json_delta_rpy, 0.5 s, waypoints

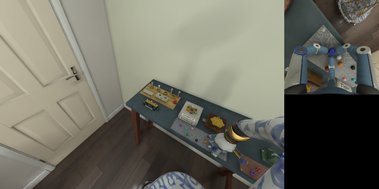R 432 -9 8, -1 0 -100, -34 94 1, 24, tips 0 -19 133, 18 10 133, -18 10 133. Base. Camera 6 201 647, 58 44 -69, 61 -79 0

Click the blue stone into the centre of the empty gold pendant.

{"arm": {"position": {"x": -0.5, "y": 0.8, "z": -2.2}, "rotation": {"roll": 0.0, "pitch": -0.1, "yaw": 0.3}, "grip": 0.01, "thumb": {"thumb_x": 0.0, "thumb_y": 6.1, "thumb_z": -1.6}, "index": {"index_x": -9.3, "index_y": -4.8, "index_z": -3.1}, "middle": {"middle_x": 9.6, "middle_y": -5.2, "middle_z": -3.0}}, "base": {"forward": -0.1, "left": 0.0, "turn_left": 0.0}}
